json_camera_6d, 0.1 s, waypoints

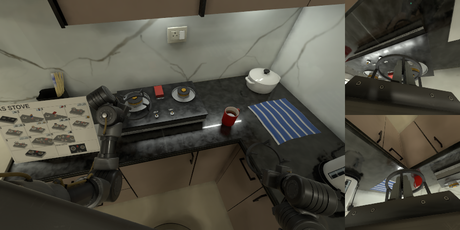R 353 217 581, 13 13 98, -97 -18 15, 6. L -226 -5 776, 18 27 95, -91 -32 26, 6. Base. Camera 772, 0 -65 -76
{"right": {"position": [0.353, 0.217, 0.581], "rotation": [-0.201, 0.975, -0.099, -0.971, -0.184, 0.154], "gripper": 0.006}, "left": {"position": [-0.226, -0.005, 0.776], "rotation": [-0.377, 0.908, -0.185, -0.909, -0.323, 0.265], "gripper": 0.006}, "base": [0.000, 0.000, 0.000]}

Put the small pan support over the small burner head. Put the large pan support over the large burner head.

{"right": {"position": [0.353, 0.216, 0.579], "rotation": [-0.200, 0.976, -0.091, -0.971, -0.185, 0.154], "gripper": 0.000}, "left": {"position": [-0.246, -0.053, 0.813], "rotation": [-0.386, 0.905, -0.178, -0.904, -0.334, 0.265], "gripper": 0.000}, "base": [0.000, 0.000, 0.000]}
